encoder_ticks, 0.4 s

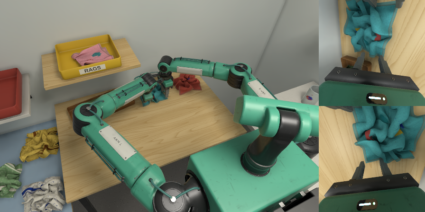R joints 91 9 -97 59 94 -85 -41, 727 -24 37, 0 0 -100, 100 2 0, 46. L joints 99 27 -108 89 74 -65 -22, 725 111 52, 42 0 -91, -91 0 -42, 42. Torso joints 614. Base. Camera -93 360 921, 62 -26 -74, -39 -92 1
3086,2150,947,2719,3121,1082,1576,46,3175,2351,822,3058,2895,1304,1796,42,614,0,0,2048

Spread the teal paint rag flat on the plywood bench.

3074,2141,931,2704,3123,1102,1554,46,3150,2333,822,3012,2914,1310,1766,42,615,0,0,2048
